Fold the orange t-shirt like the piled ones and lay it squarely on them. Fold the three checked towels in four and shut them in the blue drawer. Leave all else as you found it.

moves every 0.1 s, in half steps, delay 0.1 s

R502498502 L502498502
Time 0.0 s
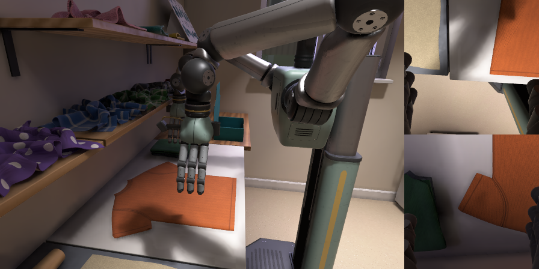C518 R477588505500600500482500402126t500425645i523574647m500574647r477574647e524493558 L498571386501600501517499599126t500576645i523426647m500426647r477426647e563480354

B498504500
B492513500
B485525500
B478537499
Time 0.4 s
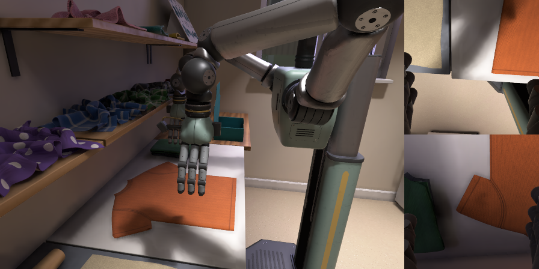C518 R478589502501600500482500402126t500425645i523574647m500574647r477574647e525493555 L499571384501600500517500599126t500576645i523426647m500426647r477426647e564480351

B474545499
B471550500
B470550500
B471549499
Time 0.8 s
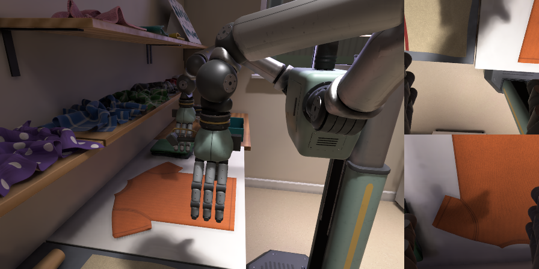C518 R486588479500600500482500402126t500425645i523574647m500574647r477574647e533493536 L508571361501600501517499599126t500576645i523426647m500426647r477426647e572480331

B476542499
B481533500
B487521500
B494509500
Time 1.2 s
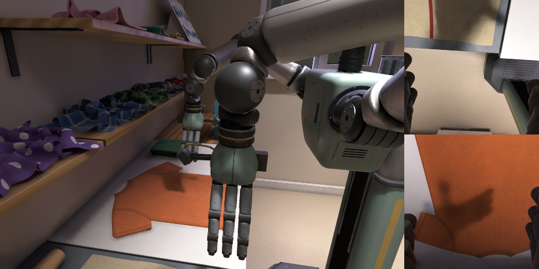C518 R493588460500600501482501402126t500425645i523574647m500574647r477574647e541493516 L515571342501600501517499599126t500576645i523426647m500426647r477426647e579480311

hold
hold
hold
hold
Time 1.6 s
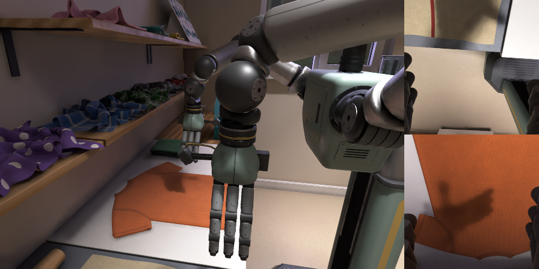C518 R493588461501600500482500402126t500425645i523574647m500574647r477574647e542493514 L515571343501600500517500598126t500576645i523426647m500426647r477426647e579480309

hold
hold
hold
hold
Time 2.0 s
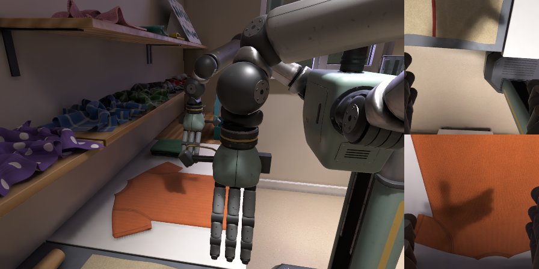C518 R494588460500600500482500402126t500425645i523574647m500574647r477574647e542493513 L515571341501600501517499599126t500576645i523426647m500426647r477426647e580480309

R502498502 Li500499500r500499500
Li500492496r500492496
Li500484492r500484492
Li500481489r500481489
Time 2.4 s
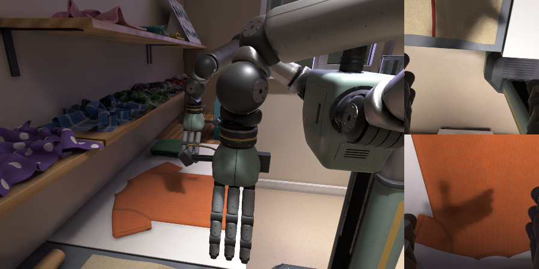C518 R494588460500600500482500402126t500425645i523574647m500574647r477574647e542493513 L515571342501600501517499599126t500576645i523422645m500426647r477422645e580480309

L502498502i500483489r500483489
Li500487491r500487491
Li500491493r500491493
hold
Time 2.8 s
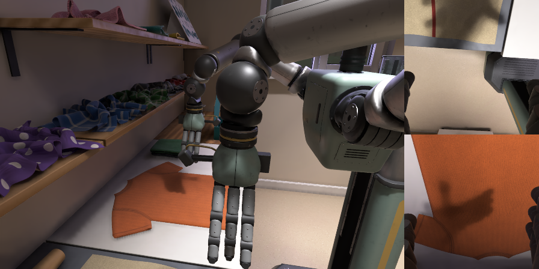C518 R494588460500600500482500402126t500425645i523574647m500574647r477574647e542493513 L515571341501600501517499599126t500576645i523400632m500426647r477400632e580480309

hold
Ri500502499r500502499
Ri500509496r500509496
Ri500514493r500514493
Ri500519489r500519489
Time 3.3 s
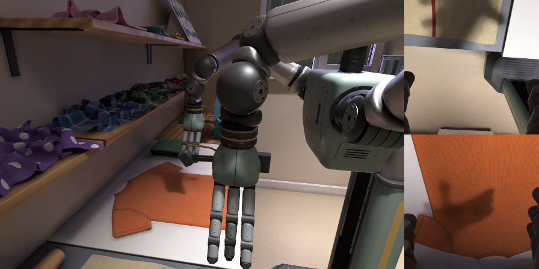C518 R494588460500600500482500402126t500425645i523576646m500574647r477576646e542493513 L515571341501600501517499599126t500576645i523398629m500426647r477398629e580480309

Ri500515491r500515491
Ri500513491r500513491
Ri500509493r500509493
Ri500507495r500507495
